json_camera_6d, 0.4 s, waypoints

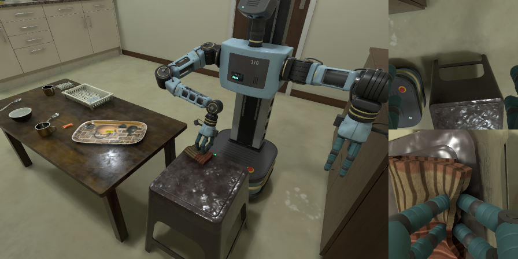R 41 99 1099, -25 92 31, 61 -10 79, 5, tips 18 -10 132, 19 12 132, -19 7 133, -19 -13 133. L 423 78 644, -1 82 57, -61 44 -65, 112, tips 19 66 131, 19 -66 131, -19 -66 131, -19 66 131. Camera 705, 1 -82 -57
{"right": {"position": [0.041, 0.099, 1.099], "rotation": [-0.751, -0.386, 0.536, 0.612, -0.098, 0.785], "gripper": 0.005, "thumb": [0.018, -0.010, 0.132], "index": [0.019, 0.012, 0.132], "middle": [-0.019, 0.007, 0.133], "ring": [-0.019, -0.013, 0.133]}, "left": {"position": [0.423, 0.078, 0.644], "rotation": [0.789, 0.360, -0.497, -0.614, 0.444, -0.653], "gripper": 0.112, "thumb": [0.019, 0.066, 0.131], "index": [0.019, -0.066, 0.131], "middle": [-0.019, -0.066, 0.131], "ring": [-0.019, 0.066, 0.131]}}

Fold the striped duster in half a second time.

{"right": {"position": [0.040, 0.096, 1.096], "rotation": [-0.750, -0.387, 0.536, 0.612, -0.100, 0.784], "gripper": 0.000, "thumb": [0.018, 0.020, 0.114], "index": [0.019, -0.030, 0.102], "middle": [-0.019, -0.031, 0.101], "ring": [-0.019, 0.031, 0.102]}, "left": {"position": [0.422, 0.078, 0.644], "rotation": [0.789, 0.359, -0.498, -0.614, 0.444, -0.653], "gripper": 0.112, "thumb": [0.019, 0.066, 0.131], "index": [0.019, -0.066, 0.131], "middle": [-0.019, -0.066, 0.131], "ring": [-0.019, 0.066, 0.131]}}
